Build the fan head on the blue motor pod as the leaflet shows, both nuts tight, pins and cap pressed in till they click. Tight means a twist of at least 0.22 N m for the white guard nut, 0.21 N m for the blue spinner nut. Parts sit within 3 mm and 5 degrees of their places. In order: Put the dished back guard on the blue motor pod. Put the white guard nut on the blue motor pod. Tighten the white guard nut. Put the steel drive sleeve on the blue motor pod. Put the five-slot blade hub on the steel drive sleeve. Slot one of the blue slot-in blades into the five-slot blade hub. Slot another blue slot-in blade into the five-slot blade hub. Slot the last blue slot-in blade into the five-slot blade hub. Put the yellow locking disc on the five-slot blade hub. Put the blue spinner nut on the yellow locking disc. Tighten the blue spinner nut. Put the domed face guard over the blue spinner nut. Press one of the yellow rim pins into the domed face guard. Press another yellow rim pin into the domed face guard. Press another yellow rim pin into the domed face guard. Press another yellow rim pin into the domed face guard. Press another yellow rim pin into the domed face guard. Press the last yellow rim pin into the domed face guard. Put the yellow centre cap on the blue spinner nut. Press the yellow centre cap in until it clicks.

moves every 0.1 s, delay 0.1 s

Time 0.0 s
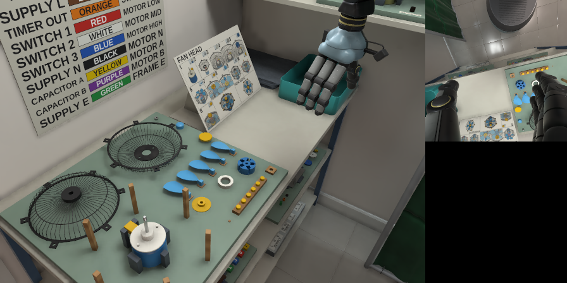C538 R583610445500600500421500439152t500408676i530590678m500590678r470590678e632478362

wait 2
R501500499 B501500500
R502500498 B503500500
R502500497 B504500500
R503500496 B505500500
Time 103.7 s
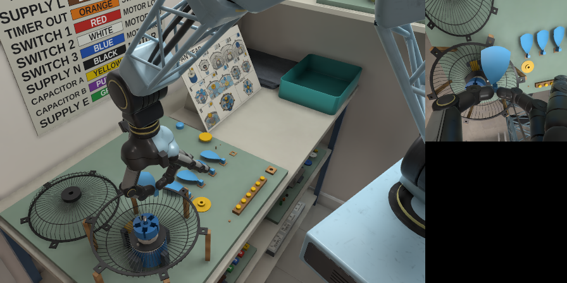C538 R468640380502600502577497564004t500484658i530619662m500511660r470623658e533495323

R484511476
R491516486499501501500e490511491
R497515495e491508496
R501509500e495504500
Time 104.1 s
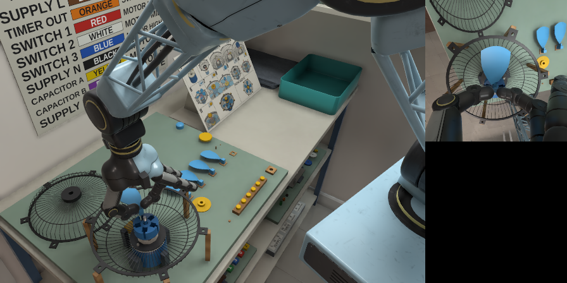C538 R463645371502600501579498562004t500484658i530619662m500511660r470623658e530500316

R501503501500500500500e499500502
hold
hold
R500502501500501500500
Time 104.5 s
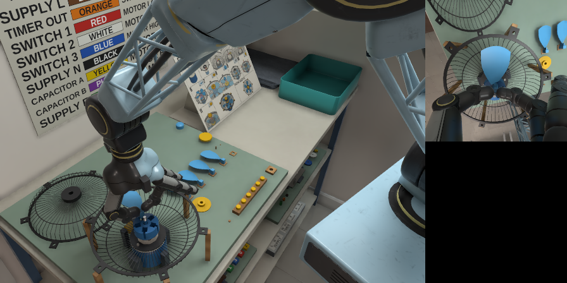C538 R463646371502600501579497562004t500484658i530619662m500511660r470623658e529501316

R500505501501502500500
R500506501
R500505500
hold
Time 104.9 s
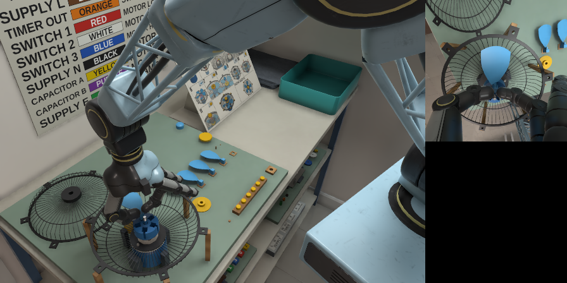C538 R463649371503600502580497560004t500484658i530619662m500511660r470623658e527502315

hold
hold
R500502500
R500505500500499499500
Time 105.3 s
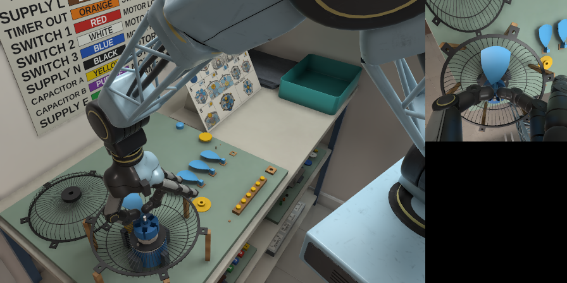C538 R463649371503600502580497560004t500484658i530619662m500511660r470623658e527502315

R500507500500498499500
R500506500500498500500
R500503500
hold
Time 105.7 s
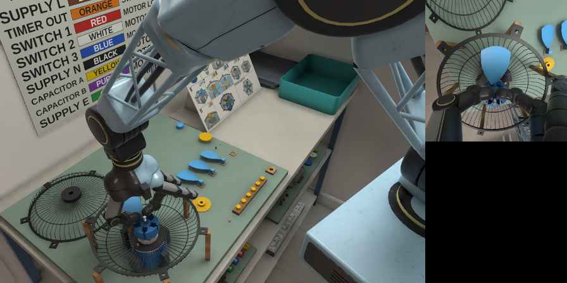C538 R463651371503600502578496562004t500484658i530619662m500511660r470623658e526503316

hold
R501499500500499500500t500502499i500501499m500497498
Rt500499500i500501500m500499500r500501500
R500499500i500501500m500501500
R500499500t500499500
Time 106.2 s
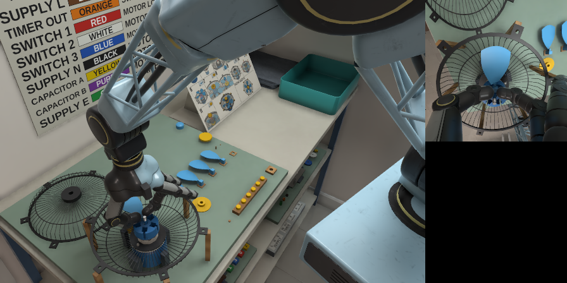C538 R463651371503600502578496563004t500484658i530618663m500511660r470623658e526503316

R500496500t500498500m500502500
R500493500t500495500i500502498m500506500
R497493498t500493500i500504496m500509500r500501499
R494496495t500496500i500505495
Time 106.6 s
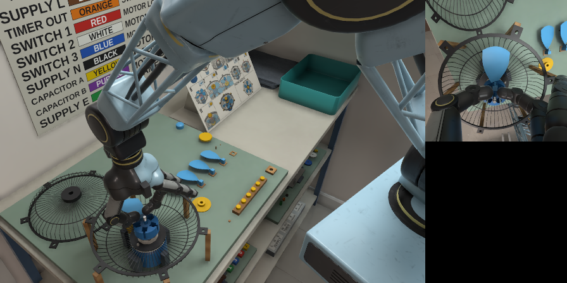C538 R463650371503600502578496563008t500481658i530619662m500513660r470623658e527502316

R492499493i500505496
R492502493
R495505496
R498508499i500504496
